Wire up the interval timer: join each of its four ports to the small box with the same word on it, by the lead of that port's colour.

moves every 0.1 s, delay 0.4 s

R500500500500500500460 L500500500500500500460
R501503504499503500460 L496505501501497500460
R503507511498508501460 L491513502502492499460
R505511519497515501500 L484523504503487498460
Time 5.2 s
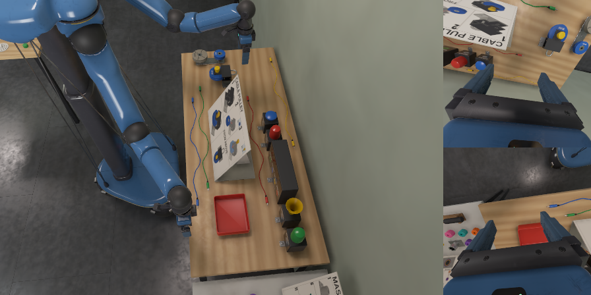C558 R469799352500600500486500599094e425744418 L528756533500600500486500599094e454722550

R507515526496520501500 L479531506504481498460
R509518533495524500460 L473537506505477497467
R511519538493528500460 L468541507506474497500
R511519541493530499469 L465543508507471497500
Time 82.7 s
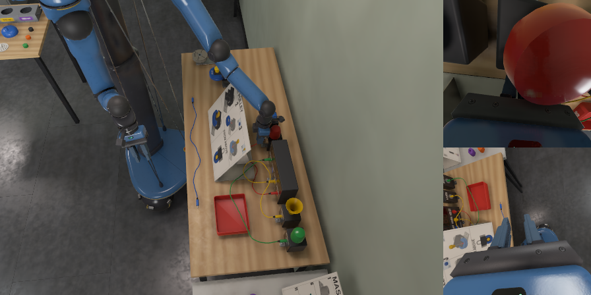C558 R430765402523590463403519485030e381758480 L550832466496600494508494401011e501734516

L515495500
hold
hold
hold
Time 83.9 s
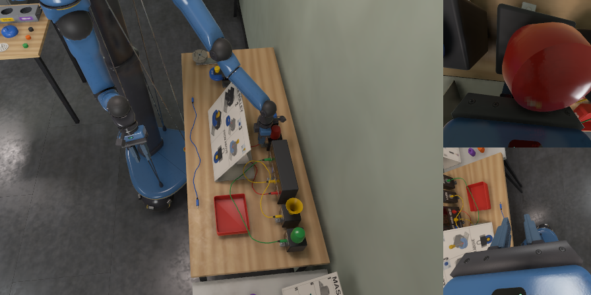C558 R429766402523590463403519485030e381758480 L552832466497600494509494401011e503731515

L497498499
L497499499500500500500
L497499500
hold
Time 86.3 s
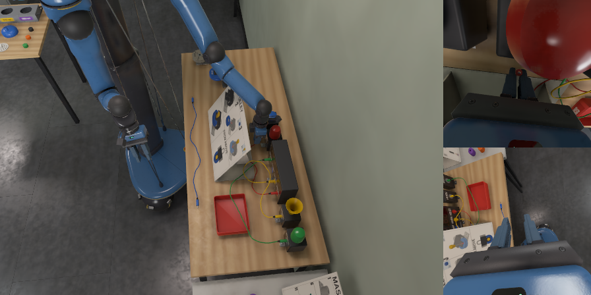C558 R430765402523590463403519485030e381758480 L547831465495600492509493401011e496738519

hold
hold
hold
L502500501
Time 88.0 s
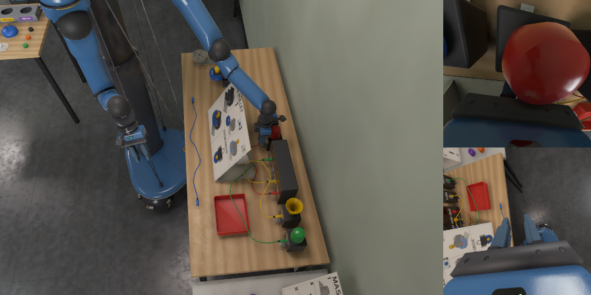C558 R429765402523590463403519485030e381758480 L552831466497600493509493401011e502733516

hold
hold
L512498501
L514498501
hold
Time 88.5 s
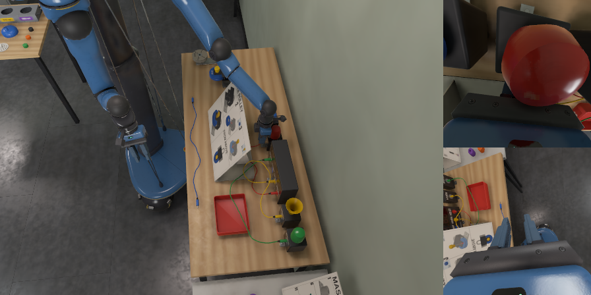C558 R429765402523590463403519485030e381758480 L552831466497600493509494401011e503732515

hold
hold
L508497501499499500500
L503497500
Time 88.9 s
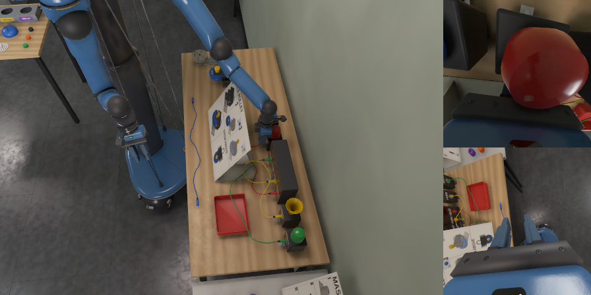C558 R429765402523590463403519485030e381758480 L553831466497600493509494401011e505729514

L499498500499500501500
L497498500
hold
L498499500
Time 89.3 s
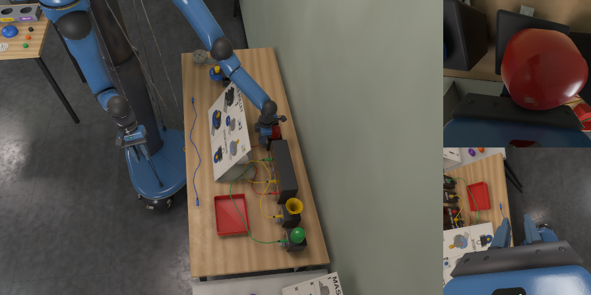C558 R430766402523590463403519485030e381758480 L553831466497600493509493401011e503732515

hold
hold
hold
hold
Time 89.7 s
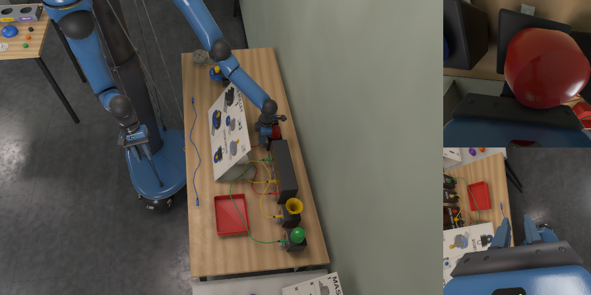C558 R431765403523590463403519485030e381758480 L552831466496600492509493401011e501734517

hold
L500500500
hold
hold
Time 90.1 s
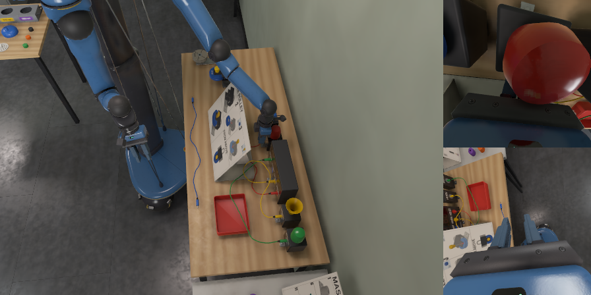C558 R430766402523590463403519485030e381758480 L552831466496600492509493401011e501734517

L497500499
L493500499
L490500500
L489500500
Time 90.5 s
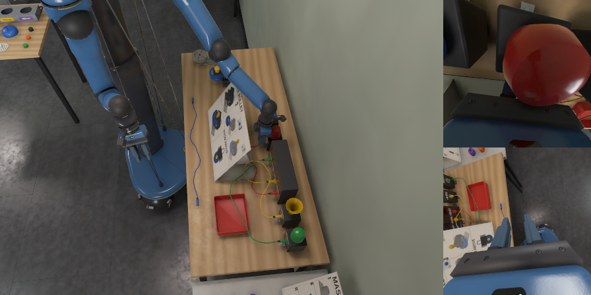C558 R430765403523590463403519485030e381758480 L552831466496600492509493401011e501734516

L490499499
L491499499
hold
hold
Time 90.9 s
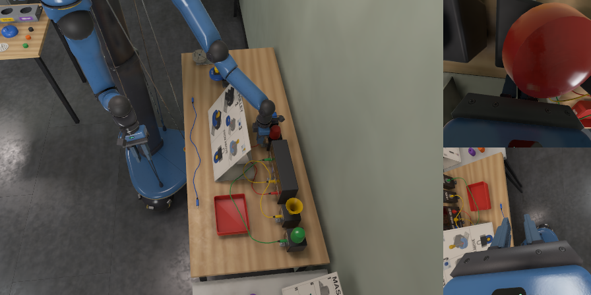C558 R430765402523590463403519485030e381758480 L548831465496600492509493401011e497738519

L500500500
hold
hold
hold
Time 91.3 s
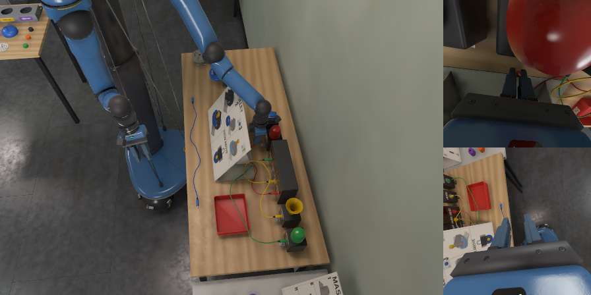C558 R430765402523590463403519485030e381758480 L546831465496600492509493401011e495740520

L502500501
L504500501
L505500501
L505500500
L505500500
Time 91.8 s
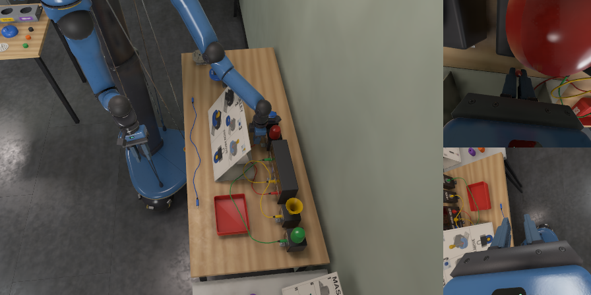C558 R430765402523590463403519485030e381758480 L546831465496600492509493401011e495739519

L505499500
hold
hold
hold
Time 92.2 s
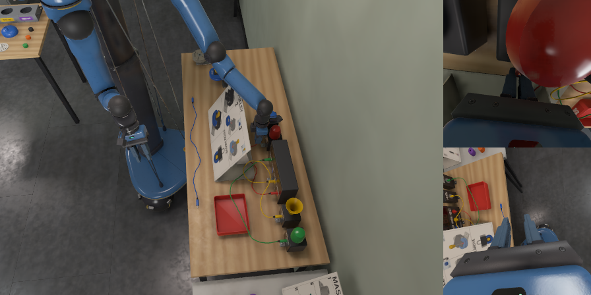C558 R430765402523590463403519485030e381758480 L548831465496600492509493401011e497737518

hold
L503500501
L506500501
L507500501500499499500
L508499501
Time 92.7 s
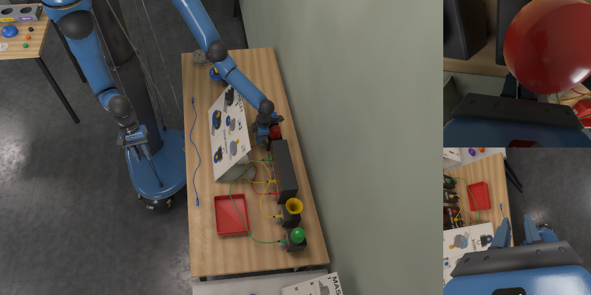C558 R430765402523590463403519485030e381758480 L549831465496600492509493401011e498737518

L507499501501500499500
L506499501
L505499500500500499500
L506499500
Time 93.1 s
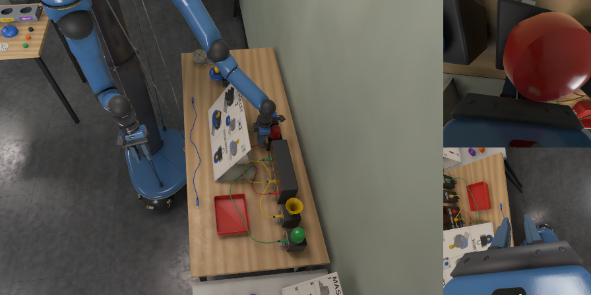C558 R430766402523590463403519485030e381758480 L551831466497600492510493401011e501734517

L506499500
hold
L506499500
hold
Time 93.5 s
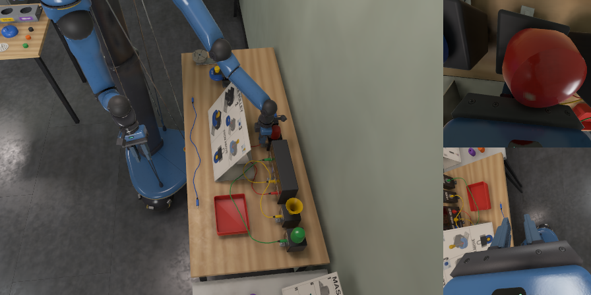C558 R430765402523590463403519485030e381758480 L553831466497600493509493401011e503732515

hold
L508499500
L510499501
hold
hold
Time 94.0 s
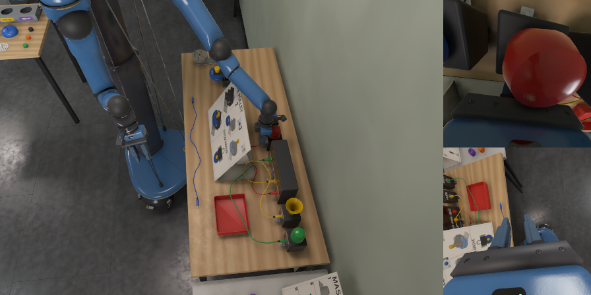C558 R430765402523590463403519485030e381758480 L553831466498600493509494401011e503732515

hold
hold
L512499501
L513499501
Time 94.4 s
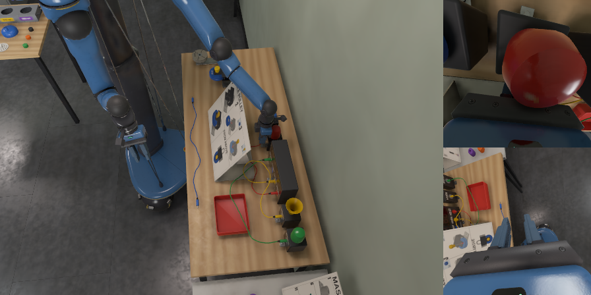C558 R429765402523590463403519485030e381758480 L553831466497600493509494401011e504731514

L514499501
hold
hold
hold
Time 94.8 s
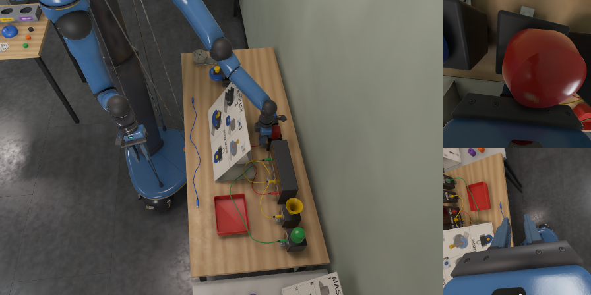C558 R429765403523590463403519485030e381758480 L553831466497600493509494401011e505729513

L507498500499500500500
L502498500499500501500
L499498500
L497499500
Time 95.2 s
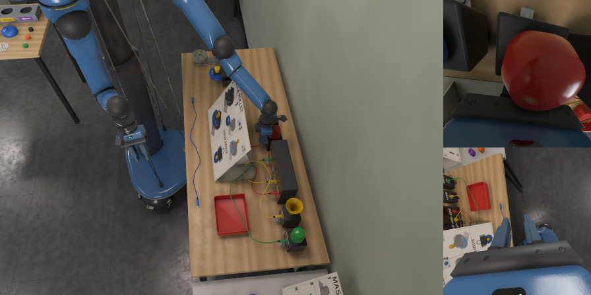C558 R429765402523590463403519485030e381758480 L553831466497600494509494401011e506727512

L497499500
L497499501500500501500
hold
hold
